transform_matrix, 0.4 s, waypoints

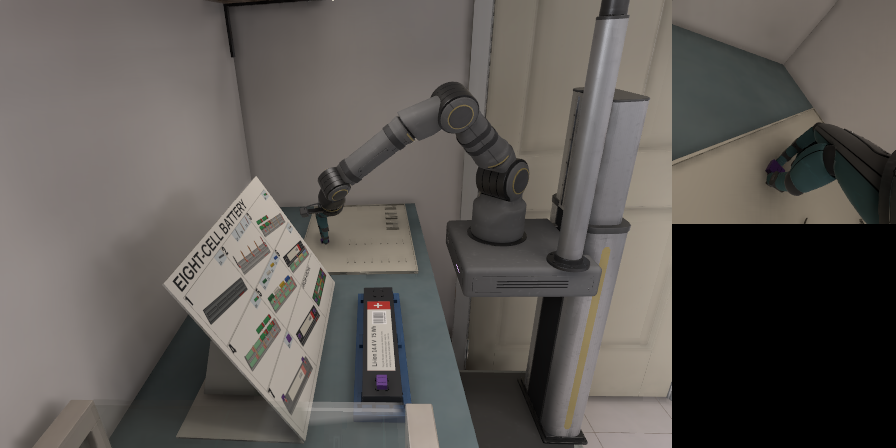R 520 13 877, 0 0 -100, 32 -95 0, 5, tips 13 27 105, 13 53 106, 5 37 63. Base. Camera 373 1068 1389, 10 -91 -41, -100 -8 -6
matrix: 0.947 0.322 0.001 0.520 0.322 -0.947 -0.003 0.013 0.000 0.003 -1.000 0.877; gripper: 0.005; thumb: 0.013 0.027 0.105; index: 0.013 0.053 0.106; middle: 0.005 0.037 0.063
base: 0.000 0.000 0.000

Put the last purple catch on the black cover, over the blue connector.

matrix: 0.943 0.333 0.003 0.520 0.333 -0.943 -0.001 0.013 0.002 0.002 -1.000 0.889; gripper: 0.000; thumb: 0.014 0.039 0.101; index: 0.015 0.042 0.102; middle: 0.005 0.037 0.059
